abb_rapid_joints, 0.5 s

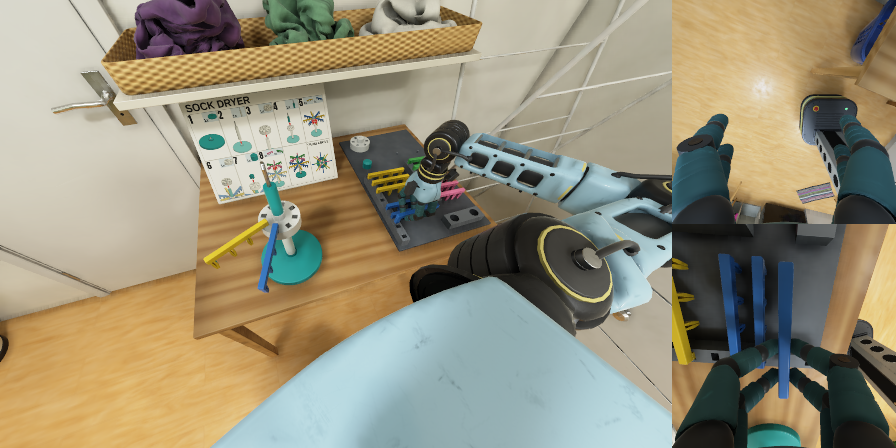R joints 106 116 -114 125 -99 85 27, 289 -452 87, 2 4 -100, -96 27 -1, 5, tips 19 -10 130, 19 11 130, -19 10 131, -19 -11 130. L joints 22 102 -10 123 -74 94 -60, 353 378 237, 0 0 -100, 0 -100 0, 112, tips 19 66 131, 19 -66 131, -19 -66 131, -19 66 131. Torso joints 632. Base. Head -38 54. Camera 108 -45 573, 46 -36 -81, -62 -79 0
T_ROB_R: MoveAbsJ [105.9,115.8,-114.1,125.4,-99.0,84.5,27.1], vmax, fine, tool0;
T_ROB_R: g_MoveTo 5.4;
T_ROB_R: Set_thumb [18.6,-10.2,130.0];
T_ROB_R: Set_index [18.6,11.4,130.4];
T_ROB_R: Set_middle [-18.6,10.5,130.6];
T_ROB_R: Set_ring [-18.6,-11.1,130.4];
T_ROB_L: MoveAbsJ [21.9,102.3,-10.5,122.7,-73.9,93.7,-60.2], vmax, fine, tool0;
T_ROB_L: g_MoveTo 111.7;
T_ROB_L: Set_thumb [18.6,66.1,131.0];
T_ROB_L: Set_index [18.6,-66.1,131.0];
T_ROB_L: Set_middle [-18.6,-66.1,131.0];
T_ROB_L: Set_ring [-18.6,66.1,131.0];
Set_torso [632.1];
Set_base [0.0,0.0,0.0];
Set_head [-38.0,54.0];

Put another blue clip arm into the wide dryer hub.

T_ROB_R: MoveAbsJ [110.2,104.1,-109.2,127.1,-92.0,91.6,17.2], vmax, fine, tool0;
T_ROB_R: g_MoveTo 0.0;
T_ROB_R: Set_thumb [18.6,8.7,121.1];
T_ROB_R: Set_index [18.6,-15.6,114.4];
T_ROB_R: Set_middle [-18.6,-18.5,113.7];
T_ROB_R: Set_ring [-18.6,16.8,114.4];
T_ROB_L: MoveAbsJ [21.9,102.2,-10.3,122.6,-73.8,93.8,-60.2], vmax, fine, tool0;
Set_torso [631.2];
Set_base [0.0,-0.1,0.0];
